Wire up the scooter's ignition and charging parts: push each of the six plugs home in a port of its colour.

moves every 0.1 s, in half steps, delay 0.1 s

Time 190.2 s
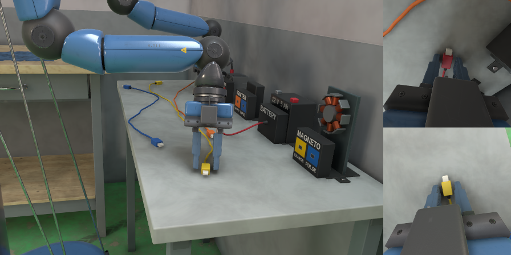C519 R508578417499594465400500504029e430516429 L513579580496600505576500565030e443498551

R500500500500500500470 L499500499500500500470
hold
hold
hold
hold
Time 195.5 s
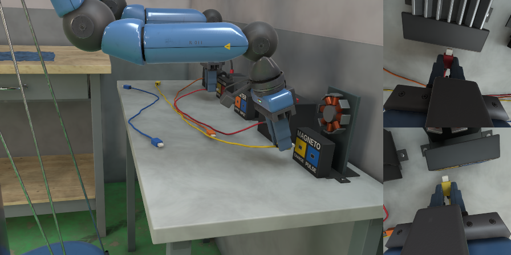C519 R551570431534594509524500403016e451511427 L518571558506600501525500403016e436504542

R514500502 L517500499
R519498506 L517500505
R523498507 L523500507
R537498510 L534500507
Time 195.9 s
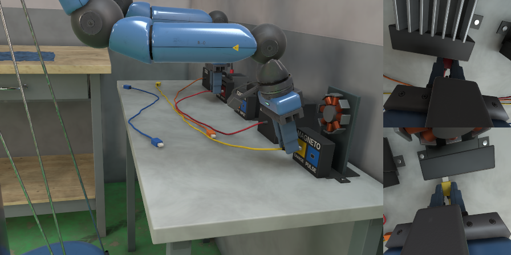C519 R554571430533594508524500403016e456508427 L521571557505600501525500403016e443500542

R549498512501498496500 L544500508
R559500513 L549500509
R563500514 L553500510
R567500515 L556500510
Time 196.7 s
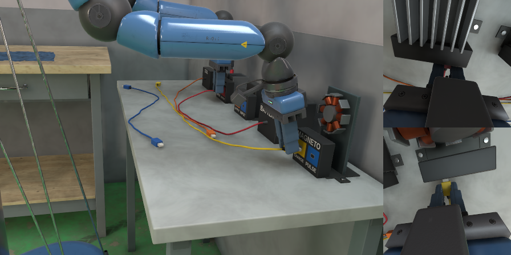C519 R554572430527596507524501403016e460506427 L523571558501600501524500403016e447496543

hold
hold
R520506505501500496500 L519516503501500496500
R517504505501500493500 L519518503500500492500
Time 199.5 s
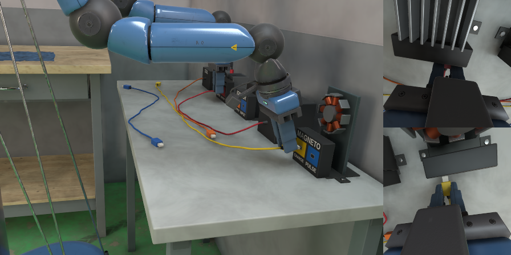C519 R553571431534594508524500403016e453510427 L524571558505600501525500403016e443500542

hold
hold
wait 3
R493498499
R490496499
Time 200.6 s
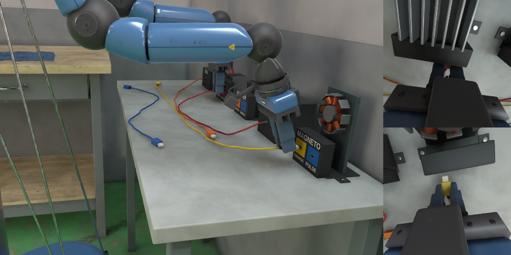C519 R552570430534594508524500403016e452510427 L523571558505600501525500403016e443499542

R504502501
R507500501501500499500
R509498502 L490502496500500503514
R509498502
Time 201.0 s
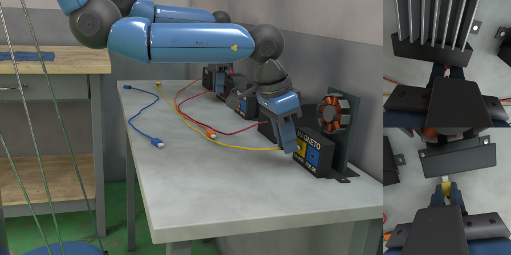C519 R553571431534594509524500403016e454509427 L523571558505600501525500403016e443499542

R509498502 L487500496
R516498504 L484492496
R524498506 L489478501
R530498506 L478466509501494501500
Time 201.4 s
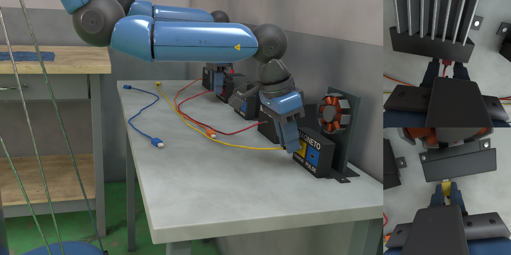C519 R555571431534594509524500403016e456508427 L521571557504600501525500403030e442500542

R534498507 L464462521504484501500
R537500507 L455476537506474500500
R534500507 L450496549508468500500
R533500506 L449508556508466500500
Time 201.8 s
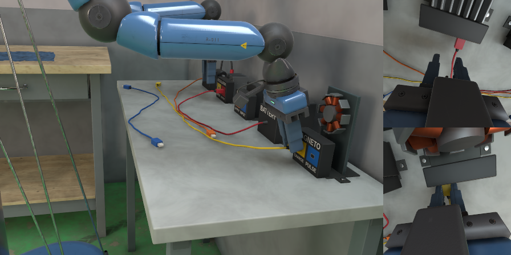C519 R556570431532594509525501403016e459506427 L513563561504600504536502407030e433505542

R529500504 L452510556508464500500
R523500505 L453510557510464498500
R517500505 L452510556508464497500
R511500502 L450508555508464497500
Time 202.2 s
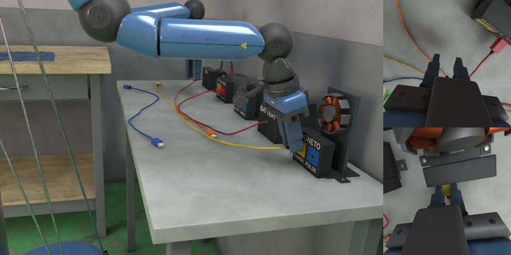C519 R556570431532594509524501403016e459507427 L500564573504599512560507420030e422510542

R507500501 L449508556510466495500
R504500501 L447506558510466492500
R501498501 L446506556510464492500
R499498501 L444504555510466492500
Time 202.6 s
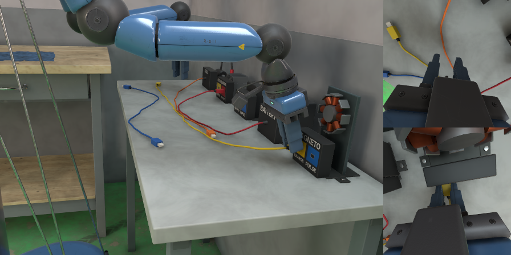C519 R556571431534594509524500403016e457508427 L488565585504598520579509440030e413514542

R496498502 L443504554510466492500
L443504554510466492500
R494498500 L444504555509466490500
L448502548508470491500
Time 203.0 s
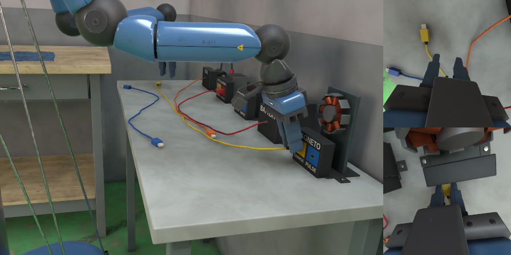C519 R556571431534593509524500403016e456508427 L475566597503596528593507464030e404515541

L456502539507476493500
L472500528505484494500
L484500515503490497500
L490500508
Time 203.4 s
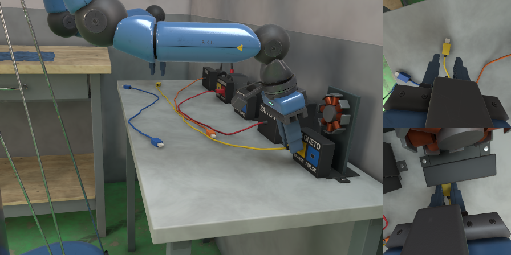C519 R556571431535593509524500403016e456508427 L466567606504594533598502482030e400516539

L494500503501498499500
hold
hold
hold
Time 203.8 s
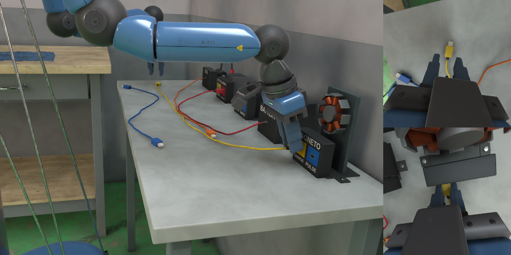C519 R556571431535593509524500403016e456508427 L465567607504594534599502485030e399516539

hold
hold
L496496499
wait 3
R493498499499500501514
hold
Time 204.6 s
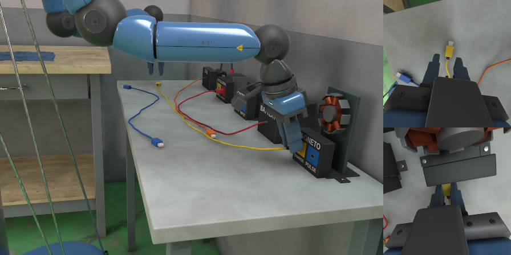C519 R556571431535593509524500403016e456508427 L465567607504594534599502484030e399516539

hold
hold
L500500500
hold
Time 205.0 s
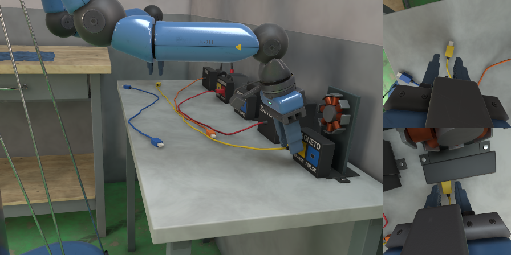C519 R555570431534594508524500403030e455508427 L465566607504594534599502484030e399516539

R500496500
R494486500
R485472502501504501500
R472458507501512501500
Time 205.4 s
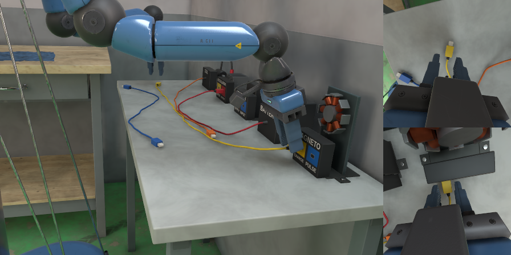C519 R555569431534594508524500403030e455509427 L465567607504594534599502484030e399516539

R467462516502522504500
R466482528502530507500
R469498534500534508500
R470504535500534508500
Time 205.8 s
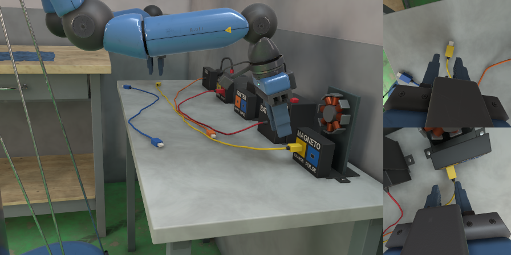C519 R548562434532594504509502400030e449511429 L465566607504594534599502484030e399516539

R470506535502536507500
R469506537500536506500
R470504535499536504500
R470504535500536503500
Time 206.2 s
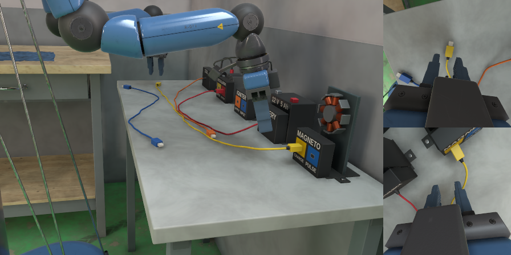C519 R541563442527596496481501402030e446512432 L465567607504594534599502484030e399516539

R468504535500536503500
R469504534499536504500
R470504535497536503500
R470504535499536501500
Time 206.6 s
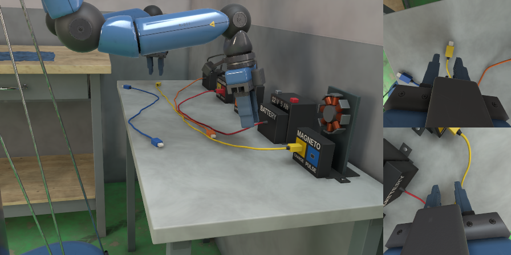C519 R534564450523597488455500411030e444513435 L465567607504594534599502484030e399516539

R470506535499536501500
R470504535497536500500
R470504535496536499500
R468504535496536499500
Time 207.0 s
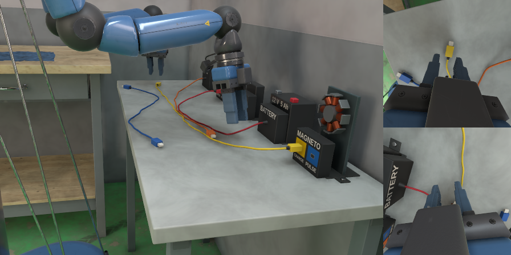C519 R527565458518596480432498427030e443512439 L465567607504594534599502484030e399516539

R469504534497536497500
R470504535496536496500
R470504535494536497500
R470502535496536496500
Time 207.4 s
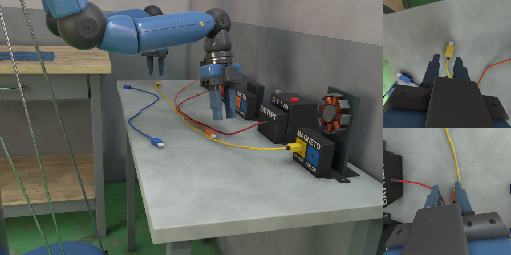C519 R520566465514595472414498448030e443512442 L465567607504594534599502484030e399516539

R473502532494532495500
R476502527496528496500
R481502521497522497500
R488502513497514497500
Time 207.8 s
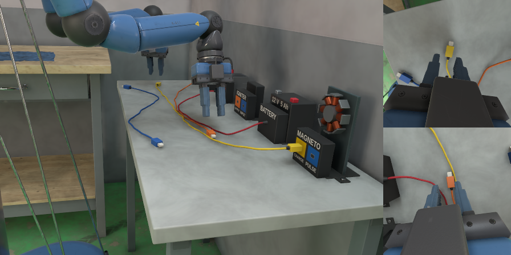C519 R514567473509593465404499473030e443511447 L465567607504594534599502484030e399516539

R492500509499508499500
hold
R499500501
R500500500
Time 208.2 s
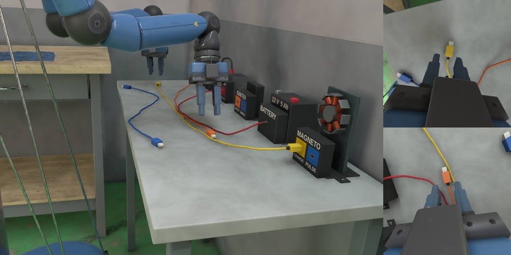C519 R512567475508593464402500479030e444511448 L465567607504594534599502484030e399516539

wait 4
R500500500
R503500500
hold
hold
hold
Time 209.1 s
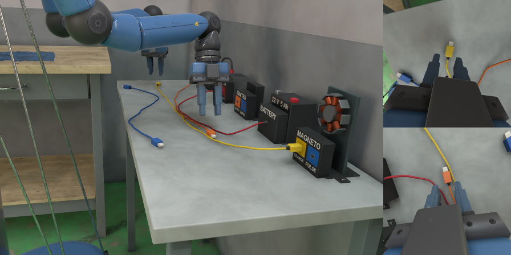C519 R513567475508593464402500478030e444510448 L465567607504594534599502484030e399516539

R499502499503500500500
R498506496506498503500 L500500500
R500512492511496502500 L501504501
R502516489516494504500 L503512503
R501520487520494505500 L503526506501502499500
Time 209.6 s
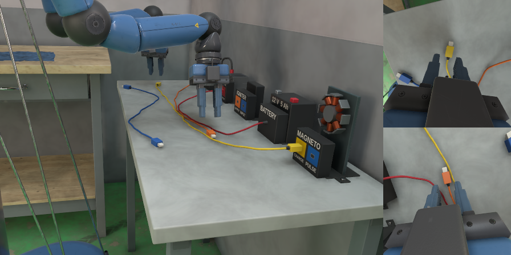C519 R513569474507595468403500477030e443511446 L465567607504594534599502484030e399516539

R502522486521494503500 L505536510
R502526489516496504500 L505540510
R500530492509496502500 L503538511500502497500
R500526494 L502528510
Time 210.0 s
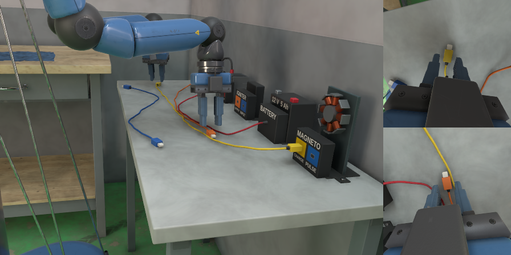C519 R513574471505598482404500473030e441513442 L466574609505594534599501484030e400516540

R501518496 L500516506500500500500
R501510499 L501506501
R500502500
L500500500
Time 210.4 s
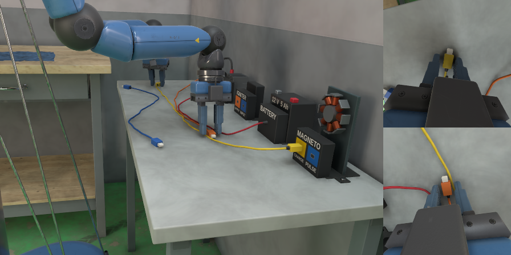C519 R513578470505599484404500472030e441513441 L466579610505594534599501483030e401516541

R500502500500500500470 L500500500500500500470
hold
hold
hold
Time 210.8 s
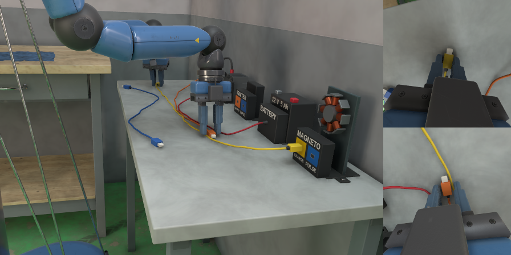C519 R513578470504599484404500472020e441513441 L466579610506594534599500483017e401516541

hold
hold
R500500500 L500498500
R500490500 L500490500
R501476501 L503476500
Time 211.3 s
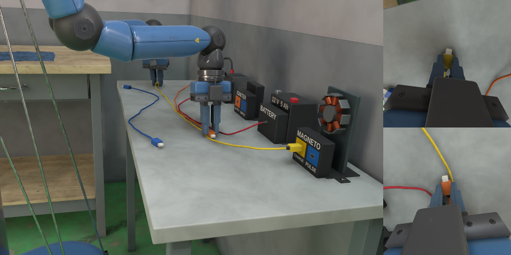C519 R513578470505599484404500472016e441513441 L466578610505594534599501483016e401516541

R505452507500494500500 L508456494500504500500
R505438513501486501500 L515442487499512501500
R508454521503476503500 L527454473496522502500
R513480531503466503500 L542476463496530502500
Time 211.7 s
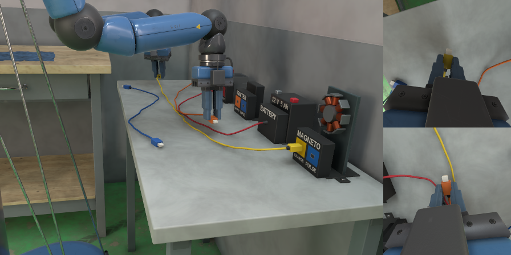C519 R514568472506599485406500465017e441513441 L469568608507594533597501477017e401516540

R514492535501462501500 L550490457496536502500
R514496535501462501500 L552494455494536503500
R514496535503462503500 L549496455496536502500
R513496533503462503500 L549496455497536500500
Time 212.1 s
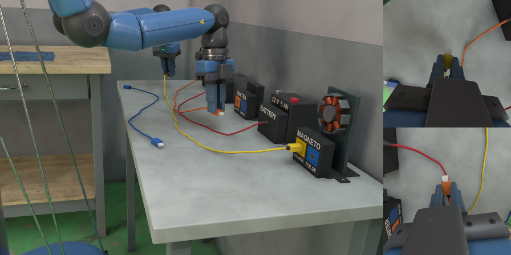C519 R517566480508599488421499439016e444511444 L480566598514595527588501452016e404516541

R513496533503462500500 L549494455497536500500
R511496535503462500500 L549494455499536499500
R514496535503462500500 L549498455499536499500
R514496535501462499500 L549502455499536499500
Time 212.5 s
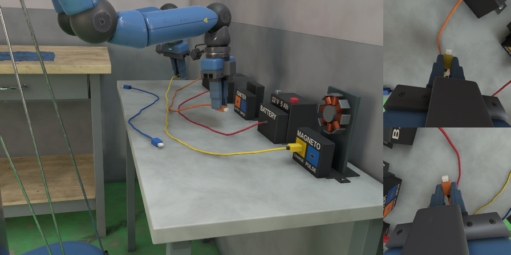C519 R520565488510599493442500419016e447510448 L491565589520596521571501429016e407515541

R513498533501462499500 L549504455500536497500
R514498535501462499500 L548508457501536496500
R513500533501464499500 L548508457501536496500
R513500533500464497500 L548508457501536496500
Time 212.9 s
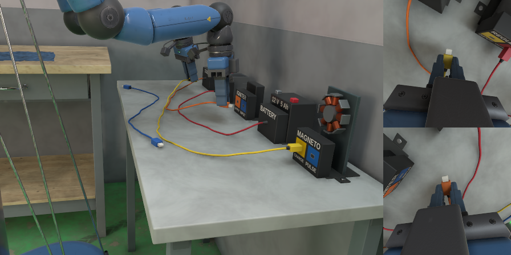C519 R523565495512599497468501405016e450508451 L502567579527595515548500412016e412514541

R514502535500462497500 L542508460501532496500
R513504533500462497500 L535506467501526496500
R513504533500462497500 L522504479500516497500
R513504533500462497500 L514500488500510497500
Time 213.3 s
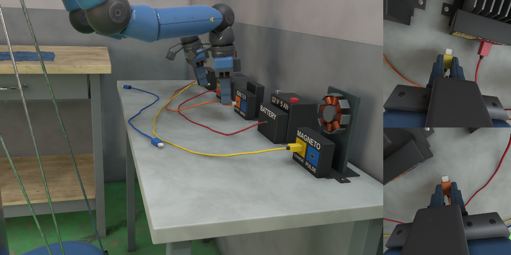C519 R526566503514599500496501400016e453505455 L511568571533594509528500404016e416513541

R513502531500466497500 L505500494
R510502525500472497500 L501500499500502500500
R505502518500482497500
R502502510500490497500
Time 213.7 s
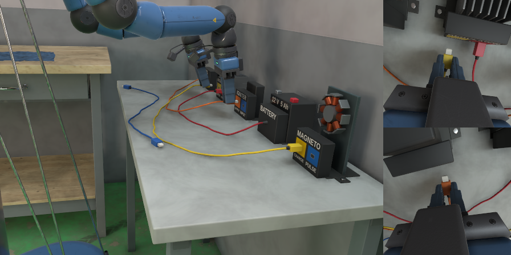C519 R528566509516599504521500402016e456503458 L513569570534594508524500403016e417512541

R502500504500494500500
hold
R500498500500500500500
hold
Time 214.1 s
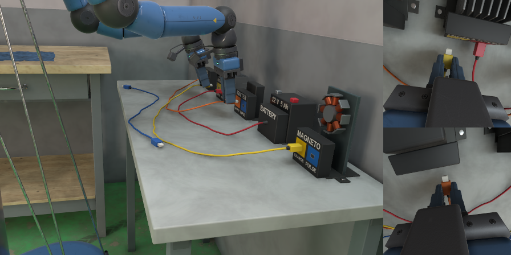C519 R528567510516599504524500403016e456502459 L513569570533594508524500403016e417512541

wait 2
R500502506
R499504513 L501500499
R498506526 L503502497
R497510536 L507504495
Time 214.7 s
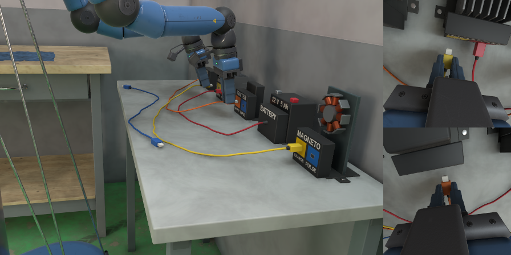C519 R528567512516599504524500403016e457501460 L513569570533594508524500403016e417512541

R496512543 L511506491
R498512541 L516508488501500499500
R504508528 L517506491
R508502515 L514502497
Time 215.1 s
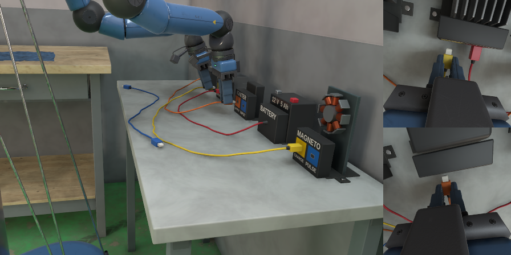C519 R528570521516599504524500403016e459497466 L516570568534594509524500403016e419512541

R510500507 L513500501
R510500504 L511498502
R511498502 L510498504
R514498502 L513498504
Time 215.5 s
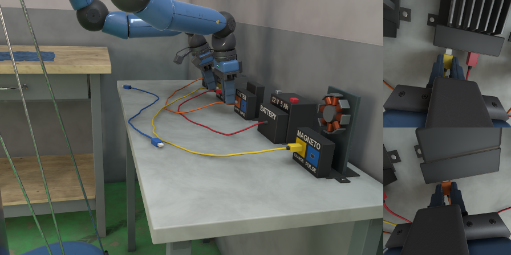C519 R530571523516599504524500403016e462493469 L519571569534594509524500403016e422511541

R521500503 L520500505
R534500507 L530498506
R543500509 L540498510
R550502513 L547500511
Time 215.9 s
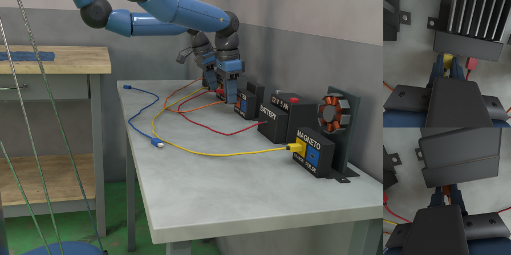C519 R531570523514599503524499403016e467488472 L520571569532594508525500403016e426509542

R554502515503500494500 L549500512
R554502515e547420529 L549500512
Re519470509 L542500511
R542502511 L537500510
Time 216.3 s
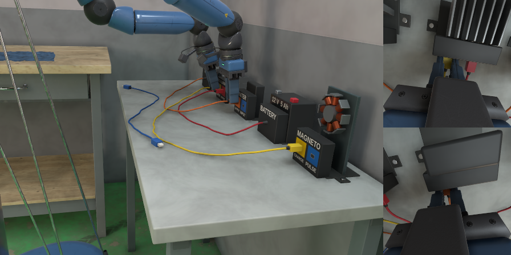C519 R533570523512599502525499403016e475474478 L521570569531595508524500403016e430507544

R516514504500500503500e501498501 L516514504500500503500 B500500500
hold
hold
hold
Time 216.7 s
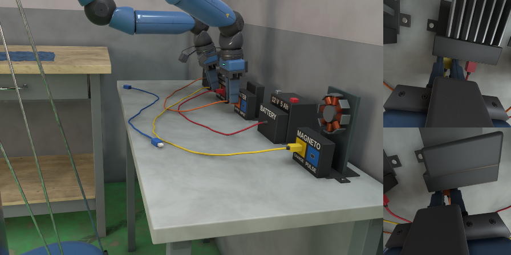C519 R533570523511599501524499403016e475474478 L521570569530595508524501403016e429507543

hold
R516514504501500499500 L514512502499500499500
R507512501503500497500 L511510502
R500510500504500496500 L506508503499500499500
R496508499504500496500 L503508503498500496500
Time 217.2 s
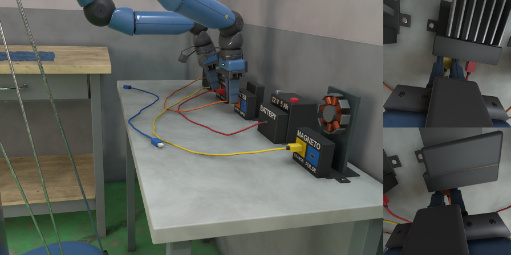C519 R533570523512599502524499403016e471482475 L521571569531595508524500403016e428508543

R493506499 L501508501
R493506499 L500506503
hold
R491506498
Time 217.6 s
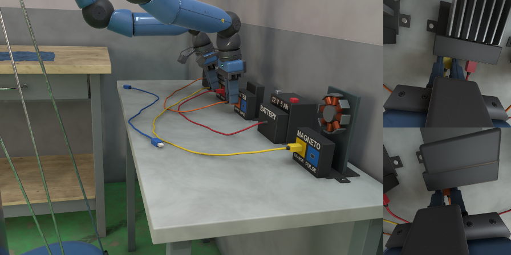C519 R533570523515599504524500403016e466489471 L521571569533594507524499403016e426509543

hold
L499506501
R491506498499500504514 L499506501501500501514
hold
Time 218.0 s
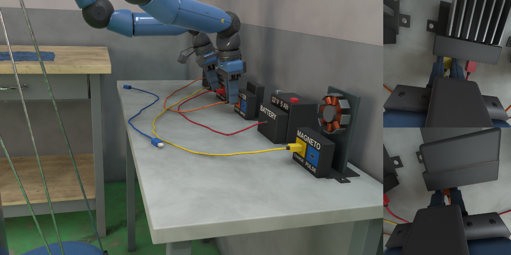C519 R533570523515599504524501403016e466489471 L521571569533594507524499403016e426509543

hold
hold
hold
hold
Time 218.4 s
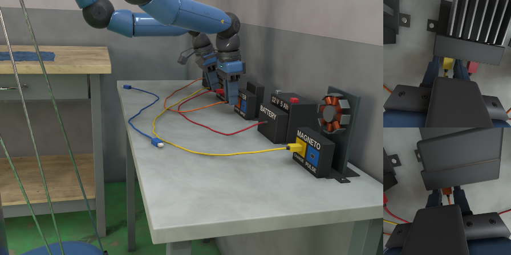C519 R532571523514599504524500403030e466489471 L521572570532594508524500403030e426509543

R497496500 L499498499
R496488499 L496490499
R490478496500502500500 L490478499499498501500
R474466481497508500500 L476464500496492502500
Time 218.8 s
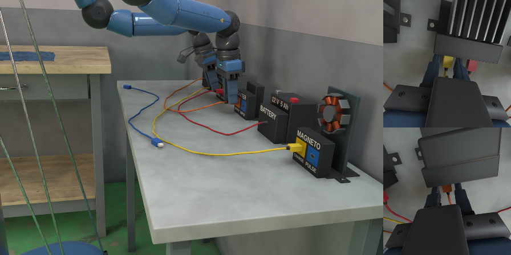C519 R531569523513599504524500403030e465490470 L521570570532594508524500403030e425509543

R459458465497516500500 L463458502494484503500
R448472447496526499500 L458470505495474506500
R443490432496534499500 L457490509493468507500
R443502426494538497500 L459500512493466507500
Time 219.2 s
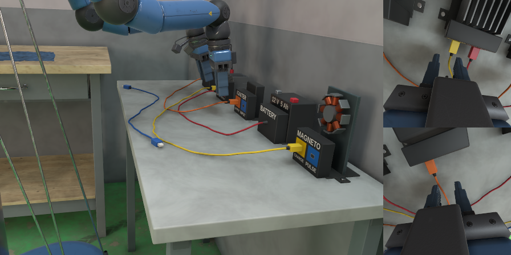C519 R522563514514599499509498400030e455500462 L513563570528596509539497408030e421511542

R446506426494538497500 L461504513493464507500
R444508427494538497500 L460504515493464507500
R444506427494538497500 L458504513493464507500
R443506429494538495500 L458504510496464507500
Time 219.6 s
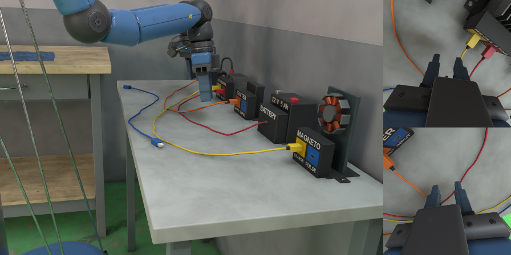C519 R510564497515598492480495402030e442510451 L504564573520597510563495422030e417512541

R444506427494538495500 L459502512496464507500
R443504429494536495500 L458502513496464507500
R446504429494536492500 L458502513497464506500
R446506429494536492500 L459504512497464506500
